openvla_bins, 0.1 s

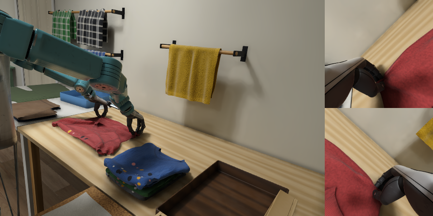R -139 125 1119, -9 96 28, 73 -13 67, 7, tips 16 40 121, 21 60 123, 4 64 124. L -360 50 1307, -8 95 29, -63 17 -76, 6, tips 16 -40 121, 21 -59 123, 4 -63 124. Base. Camera 462, 8 -96 -28

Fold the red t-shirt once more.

128 128 128 128 128 128 0 128 129 127 128 126 128 128 127 127 128 128 128 128 128 128 0 128 128 128 128 128 128 128 128 128 128 128 128
